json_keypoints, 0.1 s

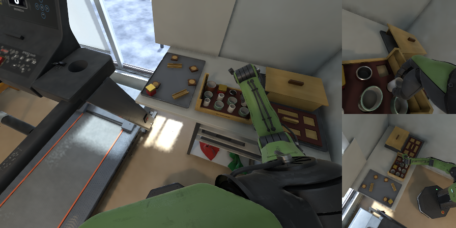R 460 -518 74, -9 -1 -100, 7 -100 1, 22, tips 16 28 124, 23 66 126, 6 65 125, -10 43 55. Base. Camera 117 -18 650, 52 -14 -84, -26 -97 0
{"arm": {"points": [471.5, -515.9, 193.2, 458.8, -496.4, 73.6, 461.6, -538.8, 73.9], "thumb": [15.8, 28.0, 124.1], "index": [23.4, 66.4, 125.5], "middle": [5.7, 64.6, 125.3], "ring": [-9.9, 43.1, 55.3]}, "base": [0.0, 0.0, 0.000]}

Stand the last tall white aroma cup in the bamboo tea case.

{"arm": {"points": [472.2, -521.7, 189.7, 461.0, -505.7, 70.5, 460.2, -532.6, 70.0], "thumb": [16.2, 36.3, 122.1], "index": [22.5, 62.0, 124.6], "middle": [5.8, 59.6, 123.4], "ring": [-9.9, 43.2, 55.3]}}
